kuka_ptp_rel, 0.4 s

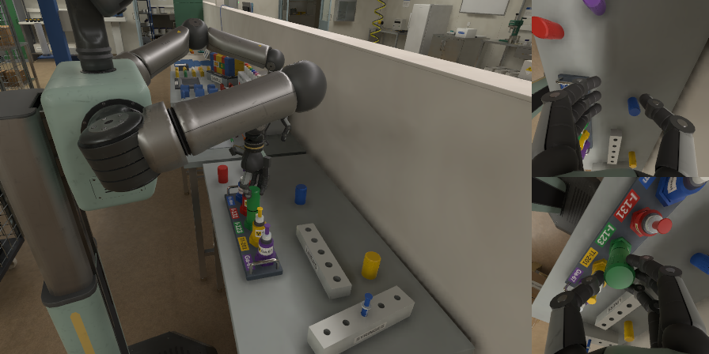R joints 104 3 -108 104 -70 10 156, 429 48 166, 0 0 -100, 82 57 0, 41, tips 0 -31 145, 23 17 147, 0 27 146, -23 10 147. L joints 116 33 -129 80 -69 25 -54, 621 298 219, 1 0 -100, 99 -13 1, 56, tips 0 38 145, 23 -36 147, 0 -36 147, -23 -36 147. Torso joints 822. Base. Camera 85 -775 721, 37 79 -49, 91 -41 2

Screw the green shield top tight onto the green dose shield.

R: PTP_REL {A1 1.50, A2 -0.50, A3 -1.60, A4 0.19, A5 1.91, A6 1.04, A7 -19.62}
R: GRIP(57.0)
R: SET_thumb({thumb_x 0.0, thumb_y -11.2, thumb_z 0.1})
R: SET_index({index_x 0.0, index_y 15.2, index_z -0.3})
R: SET_middle({middle_x 0.0, middle_y 9.6, middle_z 0.4})
R: SET_ring({ring_x 0.0, ring_y 13.1, ring_z -1.0})
L: PTP_REL {A1 -0.02, A2 -0.02, A3 -0.01, A4 -0.07, A5 0.01, A6 0.03, A7 -0.04}
L: GRIP(55.6)
